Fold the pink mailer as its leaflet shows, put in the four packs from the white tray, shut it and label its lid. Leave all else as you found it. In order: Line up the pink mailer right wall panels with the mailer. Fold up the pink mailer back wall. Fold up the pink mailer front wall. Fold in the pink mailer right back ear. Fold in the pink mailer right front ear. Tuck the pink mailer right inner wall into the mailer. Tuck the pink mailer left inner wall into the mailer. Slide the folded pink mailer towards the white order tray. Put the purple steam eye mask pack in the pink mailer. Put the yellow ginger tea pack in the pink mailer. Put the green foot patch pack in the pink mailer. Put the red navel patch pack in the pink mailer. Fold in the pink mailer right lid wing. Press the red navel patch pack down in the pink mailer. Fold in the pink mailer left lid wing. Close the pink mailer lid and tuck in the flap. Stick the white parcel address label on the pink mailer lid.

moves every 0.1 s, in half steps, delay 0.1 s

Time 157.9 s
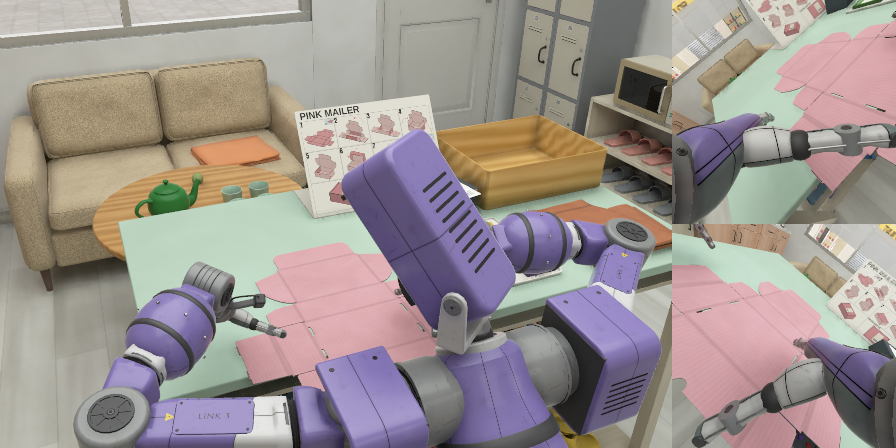C529 R548704515504600491438509578096t575472599i526641600m504651605r483642599e636663510 L448705491503600491507491401096t614510557i526359600m504349605r483358600e428663400

R494530470506432513500t510502492e545518469 L466534553516554496500t504496486
R495530469506434513500t508502493i501503496 L466534553516554496500t503497487
R498528465506434513500t510502490 L466534553516554496500t502497491
R497530463506434513500t510503490 L466532553517552498500t502497493
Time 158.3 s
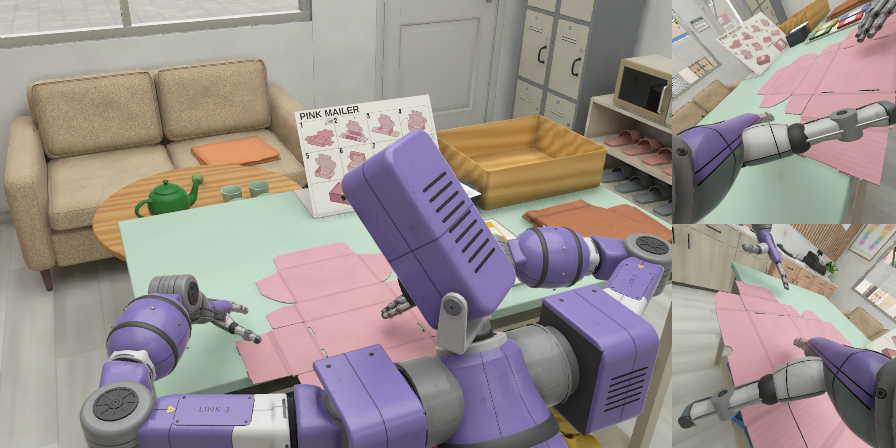C529 R546711508498600497408500540096t590476588i526642599m504651605r483642599e645667504 L442712502505600501469502405096t619505543i526359600m504349605r483358600e428666406

R498532465506434513500t509503490 L466534553519552497500t502497493
R496532470505442511500t509502487 L472536550518550495500t501497493e513526583
R497532481504462507500t509502486 L487542540518540491500e515532571
R498532492501482502500t508504486 L503542528517526489500e514532545
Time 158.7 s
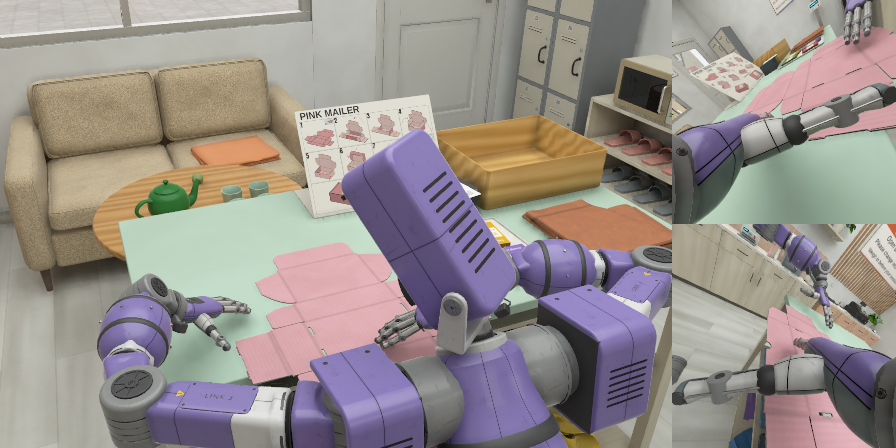C529 R545717501491600499401491495096t602482576i527642599m504651605r483642599e648671501 L435719514511599510436515424096t622498535i526359600m504349605r483358600e429672422

R501524497t508504486 L506530513512514492500
R500514500t506503487
R500512500t504503491
R500514500t504503487m499499502
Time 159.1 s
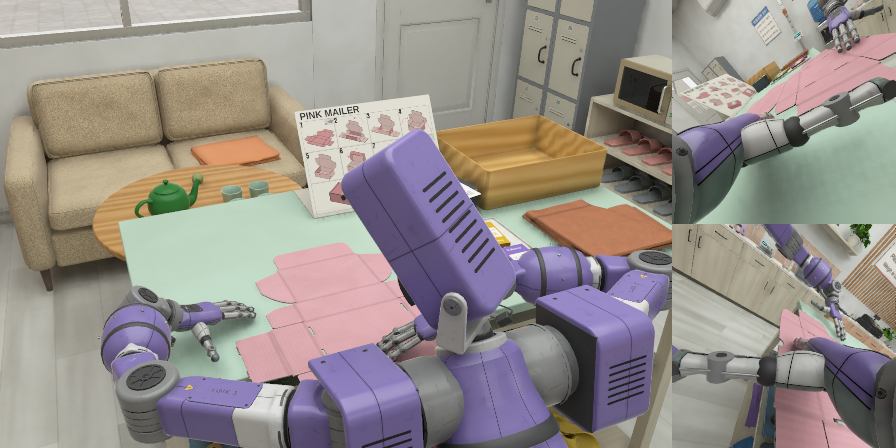C529 R545722500490599499401490487096t614490560i527642599m505652603r483642599e647673501 L436724518519597517428525435096t622499531i526359600m504349605r483358600e431676428

R500516500500500500500t504504489m499497504
R500514500t503504492m499496505
R500510500t503504492m499495505r500499503
Rt503504491m500497503r501496505 L501500502
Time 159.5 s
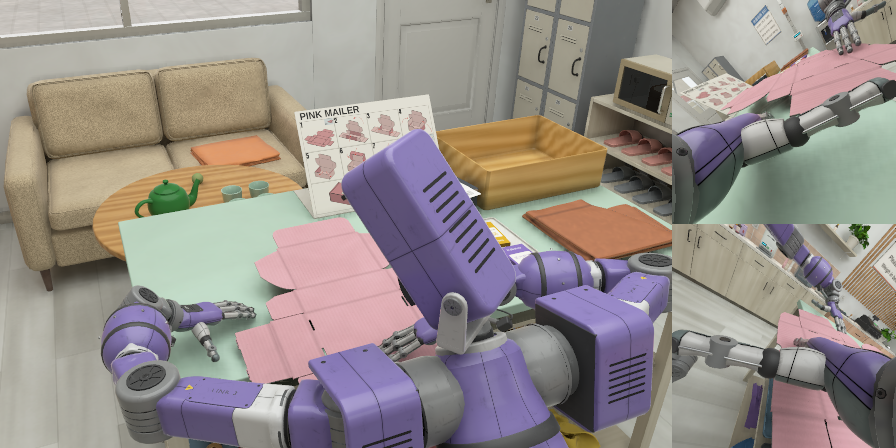C529 R545724500489599499402489487096t618494546i527642599m504651605r483643599e648674501 L436724518518597516428524435096t622499531i526359600m504349605r483358600e431676428

Rt502504491m501501499r501496505 L507500505502502499500
Rt502503490m501504495 L516502514502506499500
Rm501504495r500497502 L531506527503512496500
Rm500500499r500500499 L545506536504518494500
